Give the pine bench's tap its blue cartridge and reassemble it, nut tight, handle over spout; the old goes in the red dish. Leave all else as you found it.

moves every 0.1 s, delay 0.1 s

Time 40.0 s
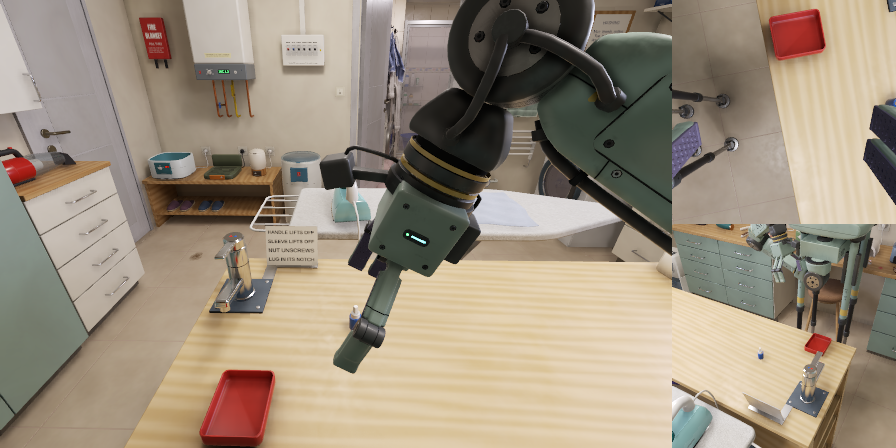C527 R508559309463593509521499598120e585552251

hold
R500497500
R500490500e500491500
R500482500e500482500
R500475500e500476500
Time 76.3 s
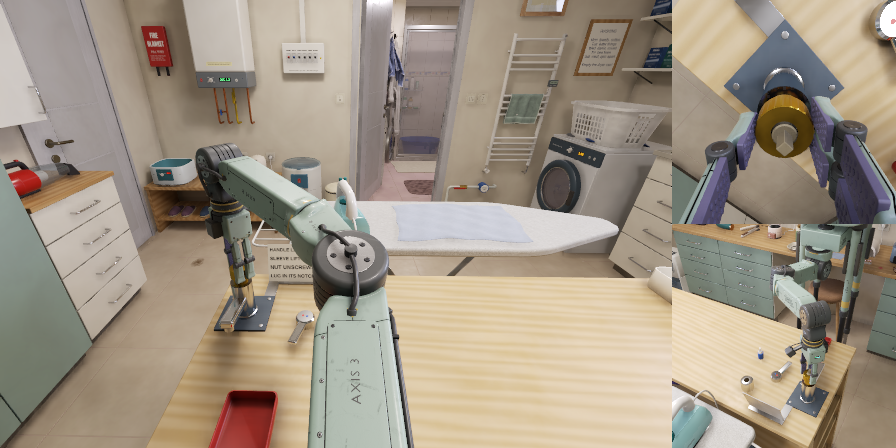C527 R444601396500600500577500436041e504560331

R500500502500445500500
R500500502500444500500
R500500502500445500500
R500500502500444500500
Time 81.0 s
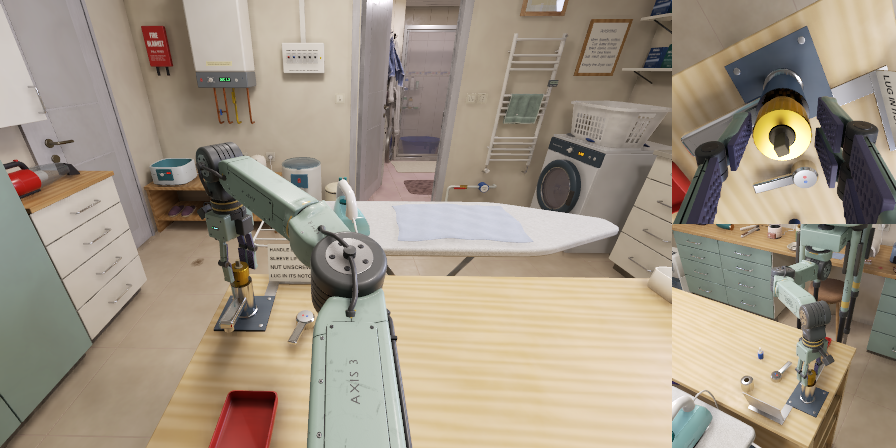C527 R444601396500600500552500585051e504560331

R500500500500554500500
R500500500500555500500
R500500500500556500500
R500500500500555500500
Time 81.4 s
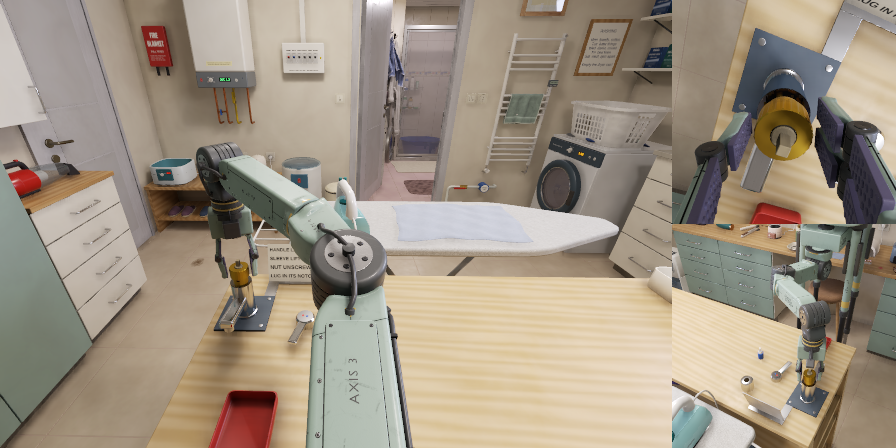C527 R444601396500600500597500524051e504559331

R500500500500556500500e501500500
R500500500500555500500
R500500500500554500500
R500500500500554500500
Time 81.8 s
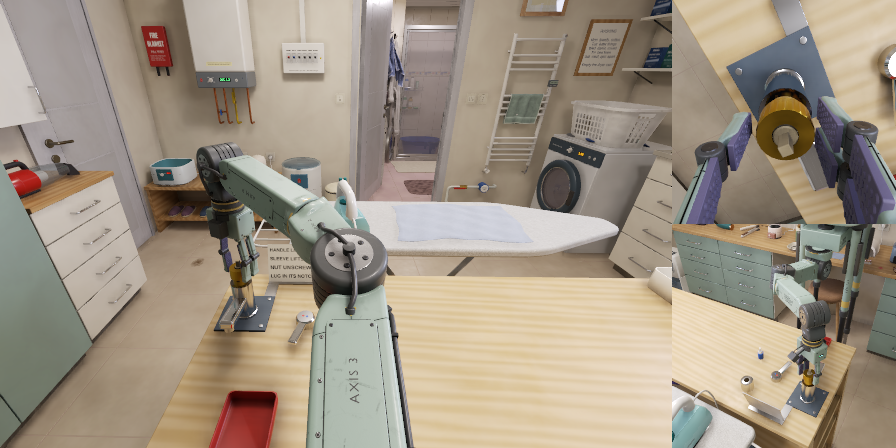C527 R444601396500600500585500448051e504559331

R500500500500556500500
R500500500500556500500
R500500500500555500500
R500500500500555500500
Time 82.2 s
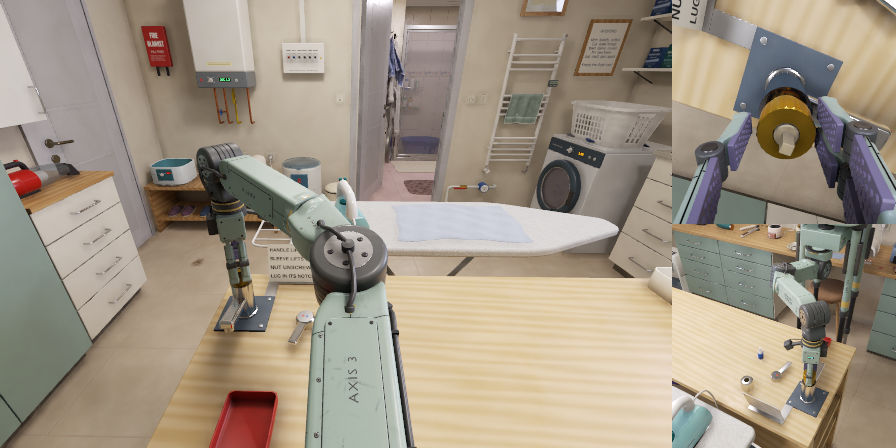C527 R444601396500600500524500403051e504557330

R500500500500551500500
R500500500500534500500
R500500500500513500500
hold
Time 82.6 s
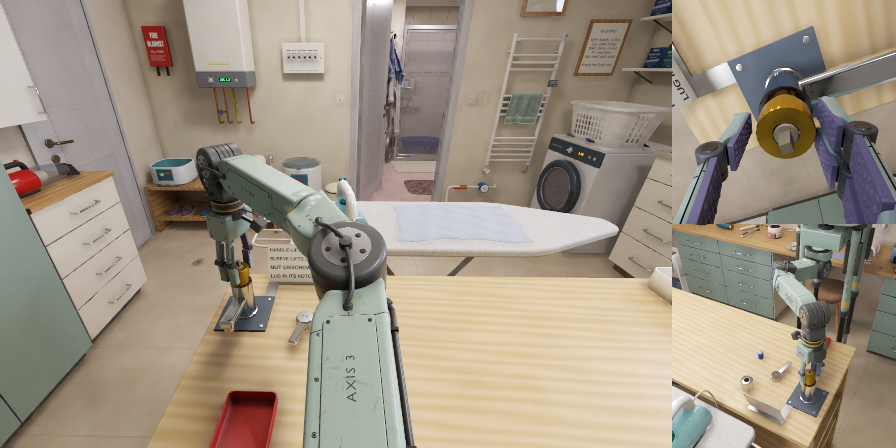C527 R444601396500600500459500409051e504555330

hold
R500500500500499500460
R500500500500496500460
R500499500500486500460
R500499500500474500460
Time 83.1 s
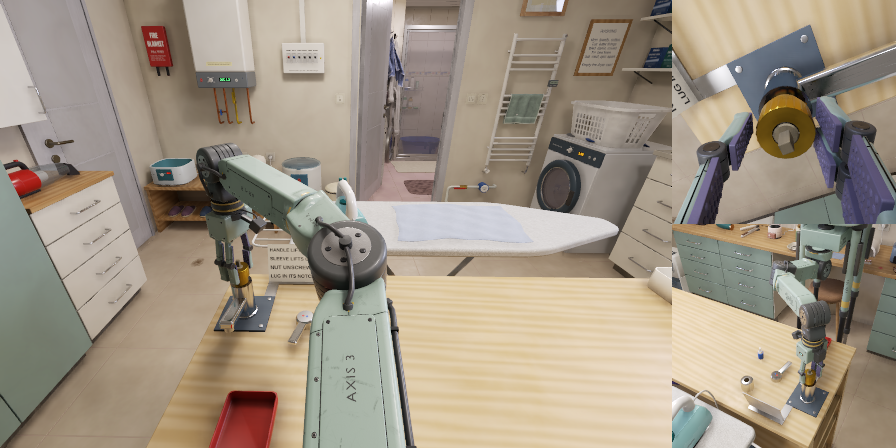C527 R444601396500600500459500409047e504555330

R501499501500461500460
R501499501500452500490
R501499501500448500490
R501499501500447500490
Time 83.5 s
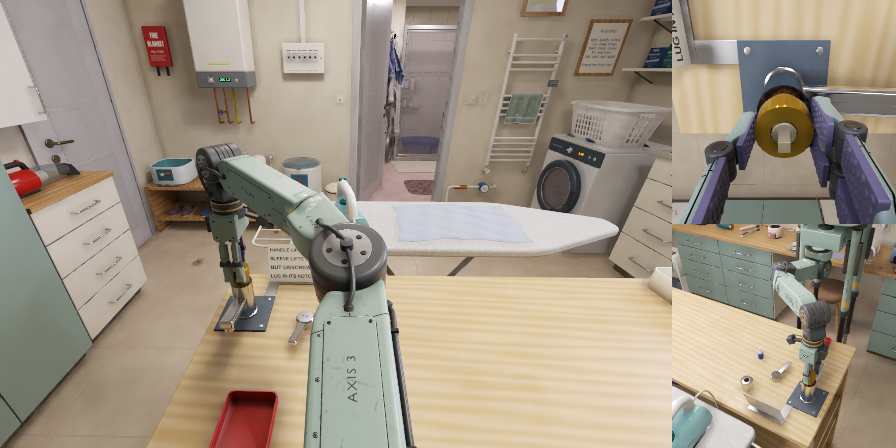C527 R444601396500600500507500400042e504556330

R501499502500448500500
R501499502501448500500
R501499502501447500500
R501499502501447500500
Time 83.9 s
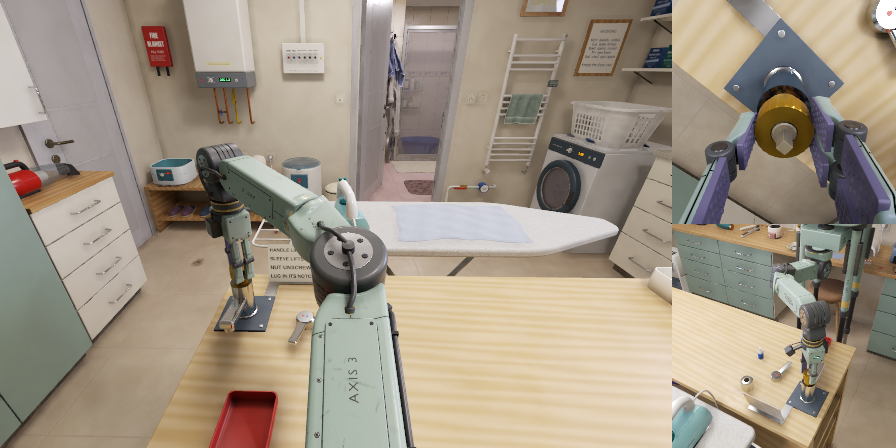C527 R444601395500600499573500431042e504558331

R500499502501447500500
R500499502501447500500
R500499502501447501500
R500499502501448501500
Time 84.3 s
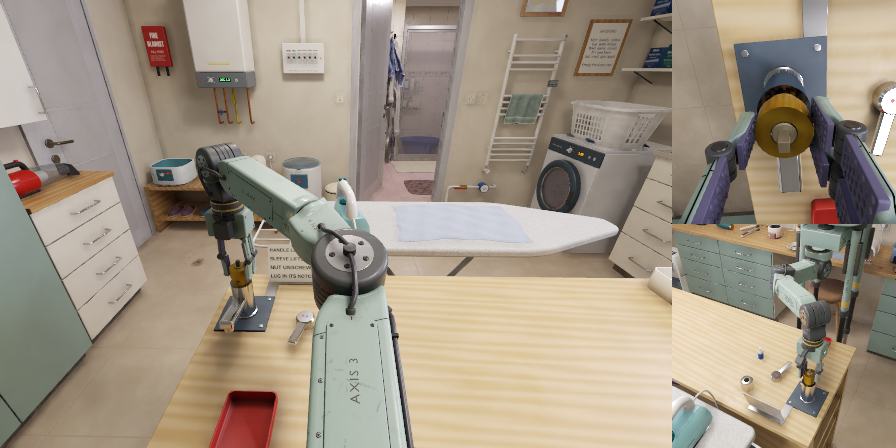C527 R444601395500600499600500499041e504559331

R500499503501448501500
R500499502500447501500
R499499502500447501500
R499499502500446501500
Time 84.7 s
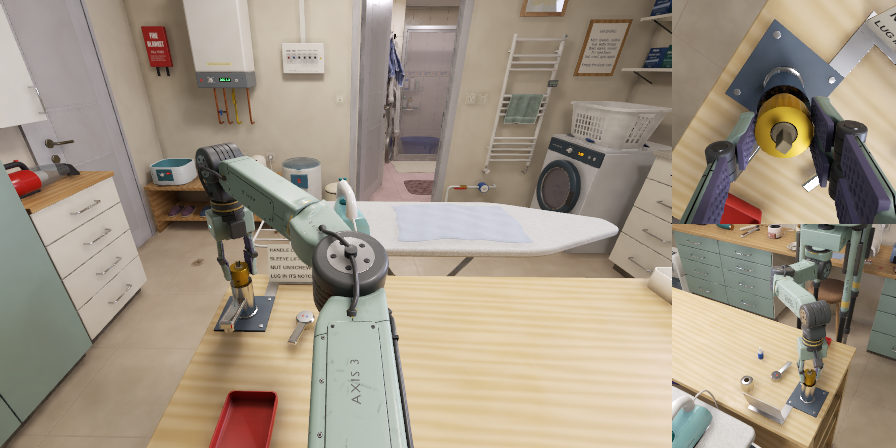C527 R444601395501600500575500567041e504560331

R499499502500447501500
R499499502500449501500
R499499501500462501500
R499498501500477500500
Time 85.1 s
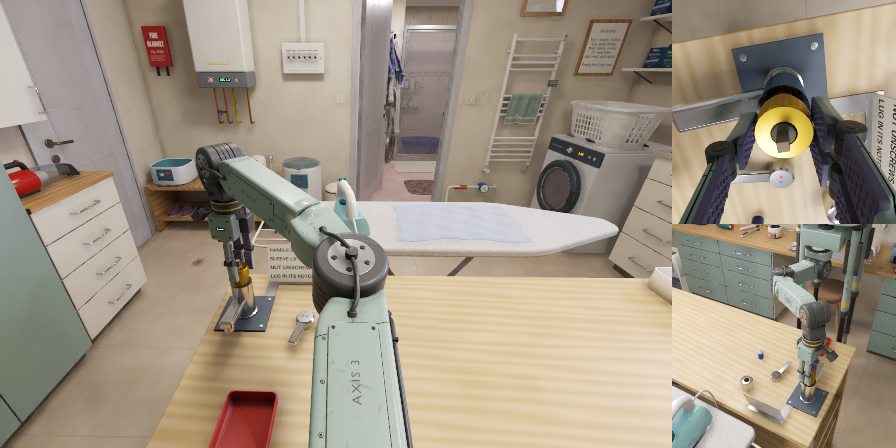C527 R444601396500600500510500600041e504561331

R499497501500486500500
R499497501500491500500
R499498501500495500500
R500499500
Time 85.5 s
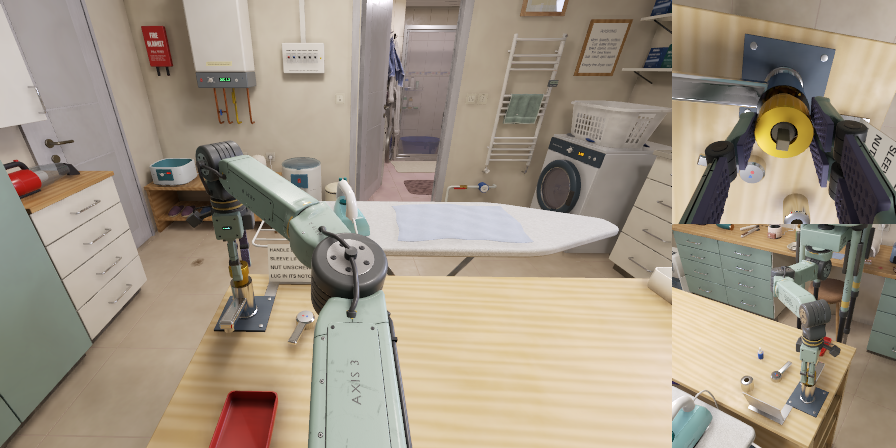C527 R444600396500600500485500599041e503561331

hold
hold
R500495500
R500489500
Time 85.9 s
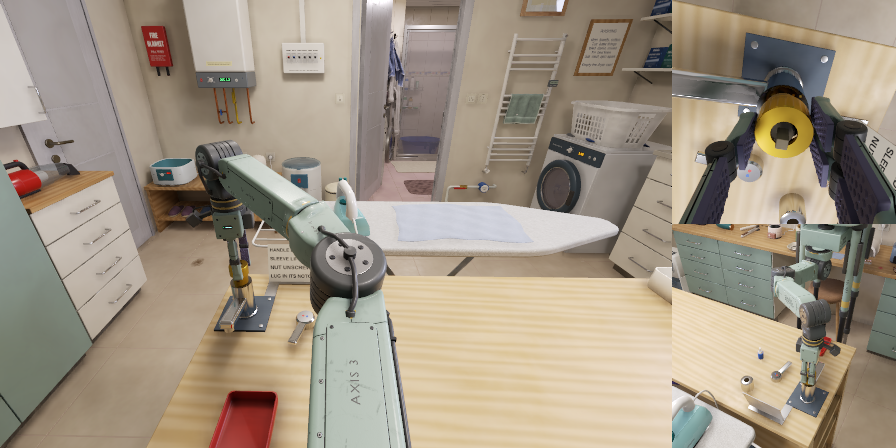C527 R444600396500600500483500599041e503561331

R499480500
R501475499
R504473495500501500500
R510477490500502500500
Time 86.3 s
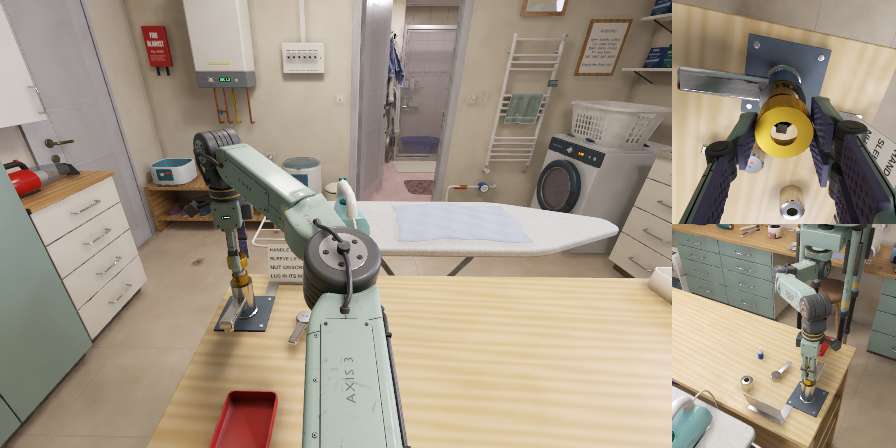C527 R444593396500600500483500599041e501557330

R521485480500505500500
R532493471500507500500
R539502464500508500500e563503490
R540509462499509501500
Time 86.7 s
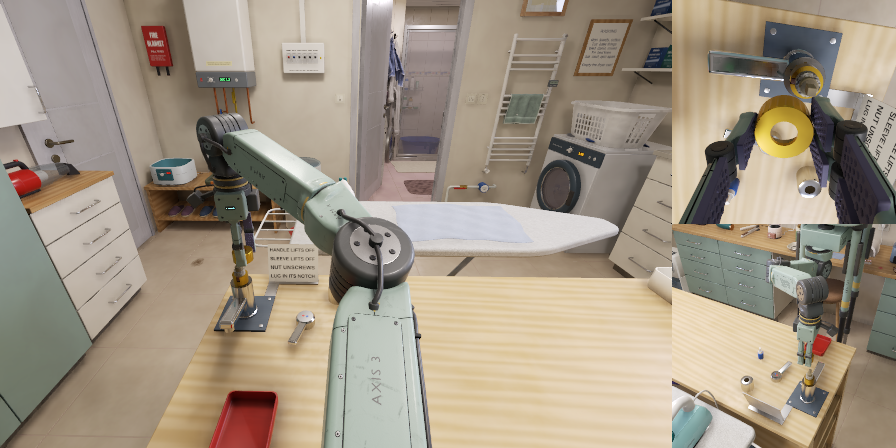C527 R452587388500600501489499599041e514554328

R538518463498509500500
R536524466498509500500
R534531467499509500500e549504477
R534537468499510500500e548502473
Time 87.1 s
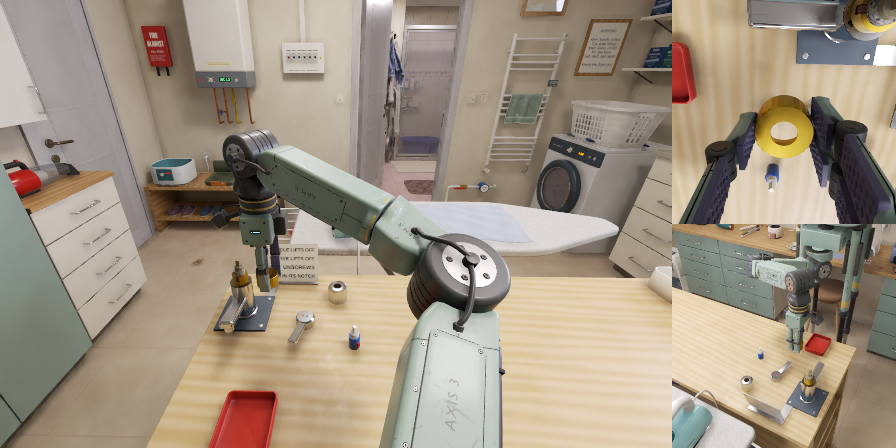C527 R467593374500600501502499600041e537557322

R534541468499510500500
R532541469499509500500
R531541470499509500500
R529538472499509500500
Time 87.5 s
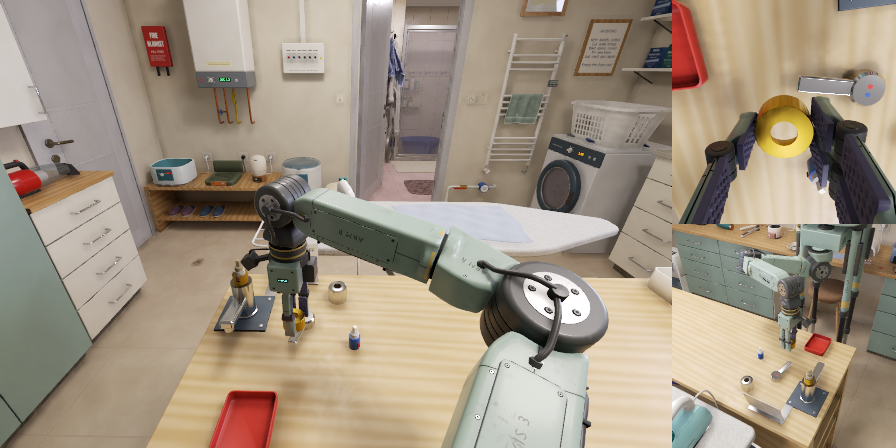C527 R481609361500600501515499599041e556560311

R524536478499507500500
R517533484499505500500
R509527491
R504522495500501500500
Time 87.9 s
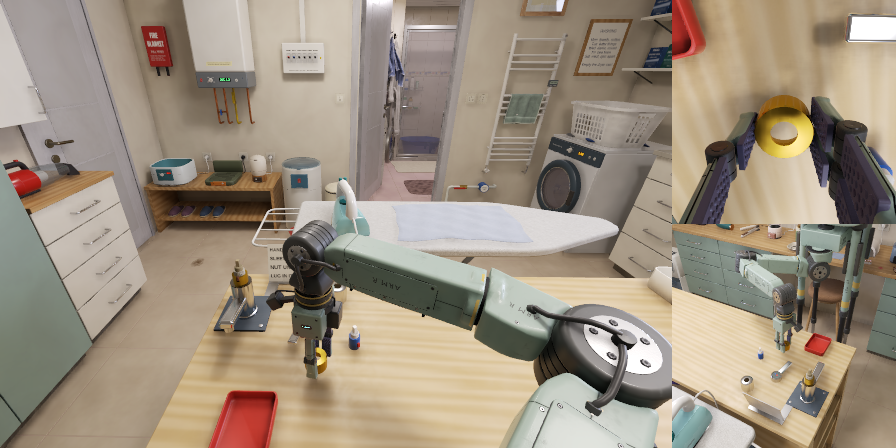C527 R491624351500600500525500597041e567567303

R501513499
R500507500
hold
R500501500500500500520
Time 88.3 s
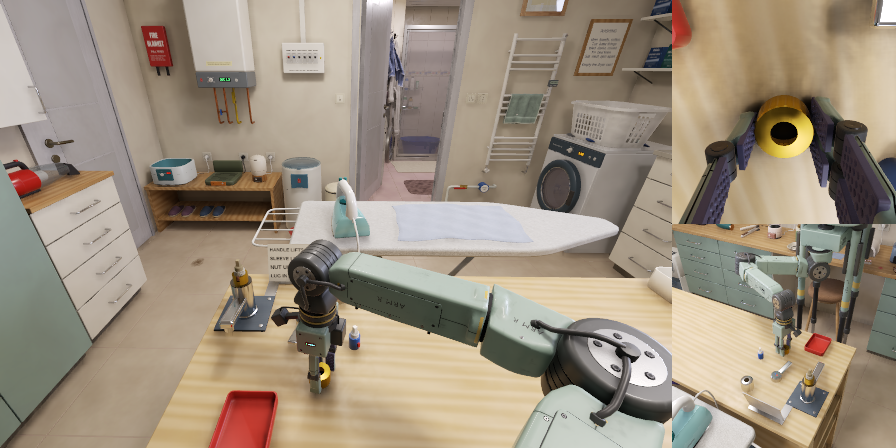C527 R492631350500600500526500597041e569570302

hold
hold
hold
hold
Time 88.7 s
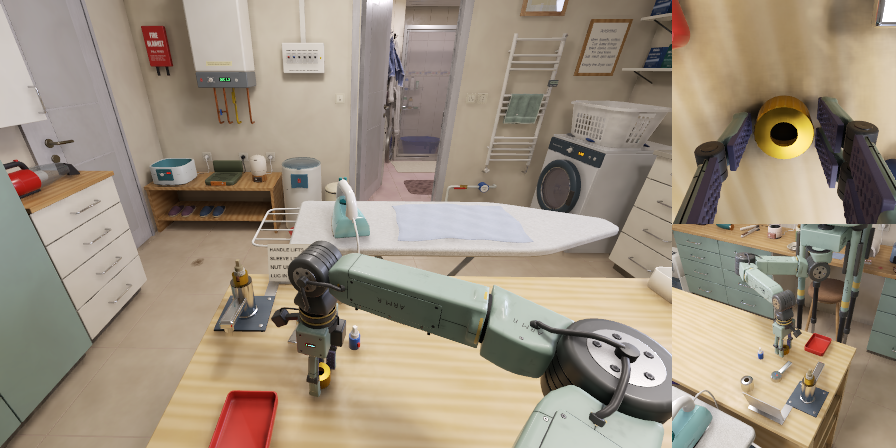C527 R492631350500600500526500597056e569570302

hold
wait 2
R500493500
R499486501
R497476503500500501500
